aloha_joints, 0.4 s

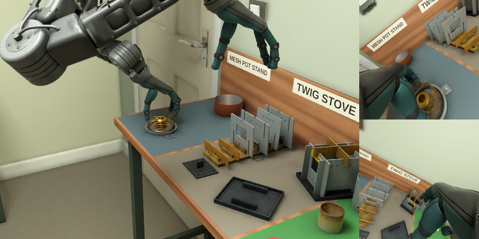R joints -40 32 56 141 62 -82 -2, 301 -465 325, 0 0 -100, 100 0 0, 96, tips 15 -12 123, 21 106 124, 4 106 125, -13 107 122. L joints -12 3 -73 101 -47 -89 82, 190 -95 55, 0 0 -100, -98 -19 0, 80, tips 16 1 124, 21 -93 125, 4 -95 125, -13 -89 121. Torso joints 711. Base. Camera -13 -1239 571, 20 89 -42, 98 -22 0
[-0.206, 0.057, -1.278, 1.763, -0.818, -1.559, 1.425, 0.84, 0.016, 0.001, 0.124, 0.021, -0.093, 0.125, 0.004, -0.095, 0.125, -0.013, -0.089, 0.121, -0.703, 0.552, 0.976, 2.461, 1.078, -1.432, -0.037, 1.00, 0.015, -0.012, 0.123, 0.021, 0.106, 0.124, 0.004, 0.106, 0.125, -0.013, 0.107, 0.122, 0.711, 0.000, 0.000, 0.000]

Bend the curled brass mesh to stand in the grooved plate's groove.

[-0.208, 0.062, -1.278, 1.757, -0.818, -1.552, 1.432, 0.68, 0.015, -0.002, 0.125, 0.021, -0.092, 0.125, 0.004, -0.093, 0.125, -0.013, -0.089, 0.121, -0.704, 0.552, 0.976, 2.461, 1.078, -1.432, -0.037, 1.00, 0.015, -0.012, 0.123, 0.021, 0.106, 0.124, 0.004, 0.106, 0.125, -0.013, 0.107, 0.122, 0.711, 0.000, 0.000, 0.000]
